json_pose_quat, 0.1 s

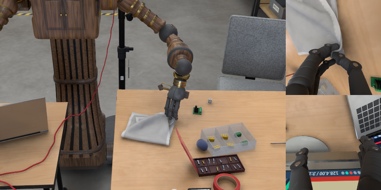R 661 -452 115, 0 0 -100, 0 100 0, 126, tips 0 -75 145, 23 74 147, 0 74 147, -23 74 147. L 521 504 38, 30 -19 -94, -79 50 -35, 0, tips 0 5 145, 23 4 145, 0 -12 148, -23 1 144. Camera 1901 248 1085, -83 7 -56, 7 100 3
{"right": {"position": [0.661, -0.452, 0.115], "rotation": [0.001, 0.000, -1.000, 0.000], "gripper": 0.126, "thumb": [0.000, -0.075, 0.145], "index": [0.023, 0.074, 0.147], "middle": [0.000, 0.074, 0.147], "ring": [-0.023, 0.074, 0.147]}, "left": {"position": [0.521, 0.504, 0.038], "rotation": [0.086, -0.473, 0.863, -0.157], "gripper": 0.000, "thumb": [0.000, 0.005, 0.145], "index": [0.023, 0.004, 0.145], "middle": [0.000, -0.012, 0.148], "ring": [-0.023, 0.001, 0.144]}}

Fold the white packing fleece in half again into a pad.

{"left": {"position": [0.515, 0.506, 0.032], "rotation": [0.099, -0.532, 0.827, -0.155], "thumb": [0.000, -0.006, 0.140], "index": [0.023, 0.006, 0.144], "middle": [0.000, -0.002, 0.145]}}
